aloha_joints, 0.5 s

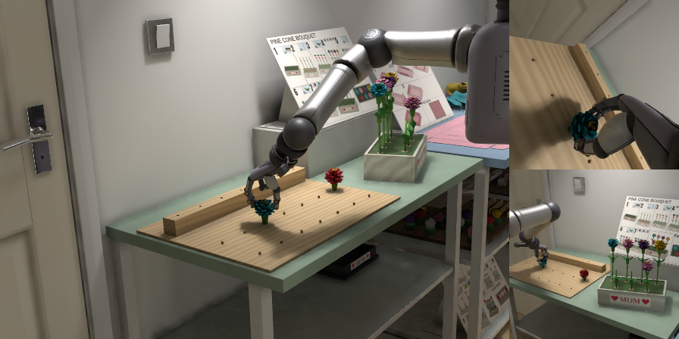R joints 94 26 55 91 -132 -61 97, 563 -85 818, -1 -12 -99, 98 -21 1, 43, tips 12 11 104, 20 66 105, 5 66 105, -8 35 48. Torso joints 779. Base. Camera 123 1290 1311, 30 -91 -27, -95 -30 -5
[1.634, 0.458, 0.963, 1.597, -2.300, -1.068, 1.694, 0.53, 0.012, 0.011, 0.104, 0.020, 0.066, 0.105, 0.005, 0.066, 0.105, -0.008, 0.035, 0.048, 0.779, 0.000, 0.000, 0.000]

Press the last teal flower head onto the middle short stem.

[1.647, 0.465, 0.965, 1.610, -2.291, -1.074, 1.689, 0.34, 0.016, 0.048, 0.092, 0.018, 0.046, 0.100, 0.004, 0.047, 0.099, -0.008, 0.036, 0.047, 0.779, 0.000, 0.000, 0.000]
